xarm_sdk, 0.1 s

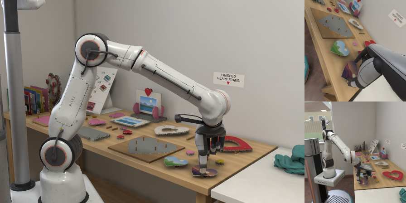R 541 -123 815, 0 0 -100, 51 86 0, 48, tips 22 19 177, 22 115 178, 9 62 106, -14 57 94, -30 56 84. Base. Camera -134 -1130 1310, 41 89 -21, 91 -42 1
arm.set_servo_cartesian([541.4, -122.6, 815.4, 179.7, 0.0, 149.2])
arm.set_gripper_position(300)
arm.move_thumb(21.8, 18.9, 176.6)
arm.move_index(21.7, 114.7, 178.4)
arm.move_middle(8.7, 61.9, 105.6)
arm.move_ring(-14.1, 57.1, 93.8)
arm.move_little(-30.0, 55.8, 84.3)
base.move(0.0, 0.0, 0.0)

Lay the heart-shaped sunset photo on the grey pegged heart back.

arm.set_servo_cartesian([541.7, -123.6, 810.7, 179.7, 0.0, 149.2])
arm.set_gripper_position(267)
arm.move_thumb(21.8, 22.9, 176.6)
arm.move_index(21.7, 109.7, 178.4)
arm.move_middle(8.7, 61.9, 105.9)
arm.move_ring(-13.9, 57.5, 94.2)
arm.move_little(-29.5, 55.9, 84.3)
